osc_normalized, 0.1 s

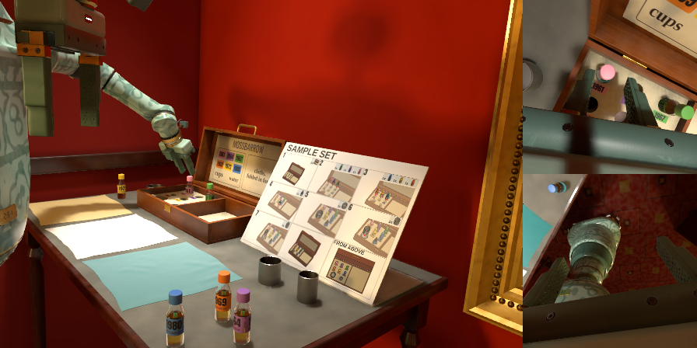R 352 -212 1159, 0 0 -100, 0 -100 0, 110. L 328 752 920, 30 41 -86, 81 -59 0, 38. Base. Camera 557 -681 1200, 2 98 -19, 100 -1 5

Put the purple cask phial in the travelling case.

[0.000, 0.000, 0.000, 0.000, 0.000, 0.000, -1.00, 0.010, -0.127, 0.034, 0.001, -0.001, -0.053, 0.32, 0.000, 0.000, 0.000]
